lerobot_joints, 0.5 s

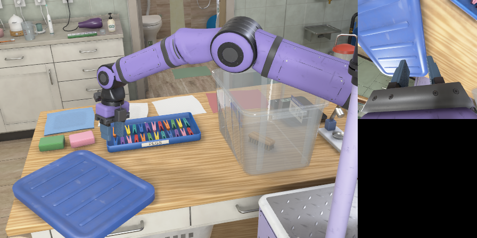R joints -57 67 -10 49 20 63 7, 715 626 150, -10 14 -99, 60 -78 -17, 40. Camera -353 589 744, 87 -15 -47, -19 -98 -5
{"j1.pos": -57.0, "j2.pos": 66.9, "j3.pos": -9.9, "j4.pos": 48.8, "j5.pos": 20.5, "j6.pos": 63.0, "j7.pos": 6.7, "grip.pos": 43}

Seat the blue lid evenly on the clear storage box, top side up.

{"j1.pos": -56.1, "j2.pos": 73.3, "j3.pos": -8.2, "j4.pos": 46.5, "j5.pos": 20.9, "j6.pos": 58.7, "j7.pos": 5.6, "grip.pos": 43}
